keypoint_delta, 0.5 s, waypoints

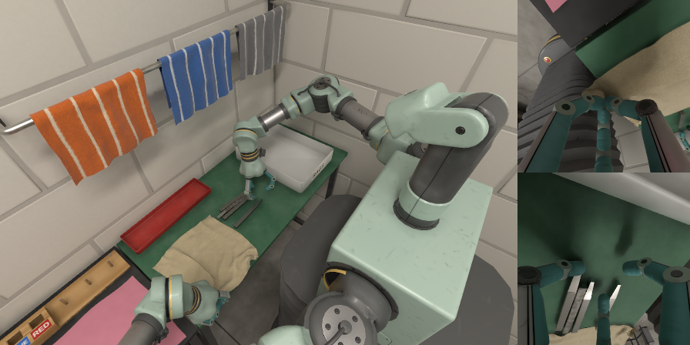R -26 789 668, 14 97 -19, 58 -24 -78, 57, tips 0 -36 138, 32 18 138, -32 18 138. L -131 776 266, 27 93 26, -77 4 64, 0, tips 0 9 144, 5 -3 142, -5 -3 141. Base. Camera 1625, -2 72 70, 100 3 0

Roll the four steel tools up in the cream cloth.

R491500491t500500500i500500500m500500499 L500500500480501517520499483t500477483i473515475m526515475 B500500500
